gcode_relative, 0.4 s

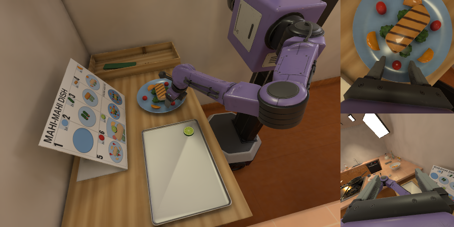R 371 78 554, 22 97 -7, 97 -23 -10, 94. L 482 147 31, 25 -28 -93, -74 -67 1, 62. Camera 508 701 593, -1 -64 -77, -99 10 -7

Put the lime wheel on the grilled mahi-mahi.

T2 G91 G1 X-17.9 Y53.0 Z47.8 A0.1 B-0.3 C18.1 S62.2
